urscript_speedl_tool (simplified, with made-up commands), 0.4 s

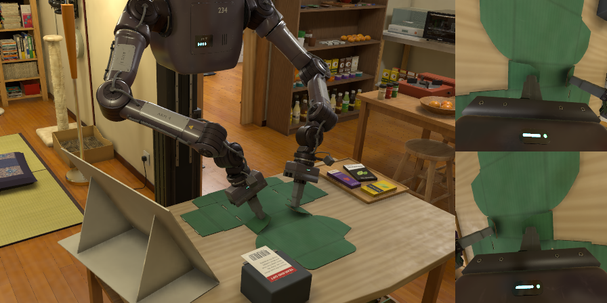R 118 698 1156, 47 88 0, -77 41 -50, 0. L 230 699 1229, -18 88 -43, -76 -40 -50, 0. Base. Camera 1494, 1 40 92, 100 -3 0

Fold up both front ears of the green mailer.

right: speedl(in_tool([0.023, 0.044, -0.178, -0.55, -0.02, -0.16]), a=5)
right: rq_move(255)
left: speedl(in_tool([0.020, -0.043, -0.178, 0.55, 0.00, 0.14]), a=5)
left: rq_move(255)
set_base([0.000, 0.000, 0.000])
